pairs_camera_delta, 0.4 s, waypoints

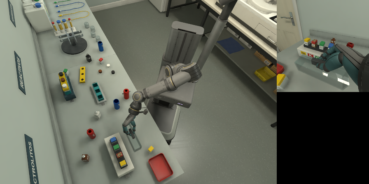R -40 239 961, 24 92 32, -90 33 -28, 9, tips 13 27 104, 18 48 105, 4 49 105. Base. Camera 1041, 4 -55 -84

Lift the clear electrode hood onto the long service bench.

position x=+0 y=+14 z=+28 rotation rx=+0.3 ry=+0.0 rz=+0.1 grip=-9 thumb thumb_x=+0 thumb_y=+1 thumb_z=+0 index index_x=+0 index_y=-1 index_z=+0 | base forward=+0 left=+0 turn_left=+0.0
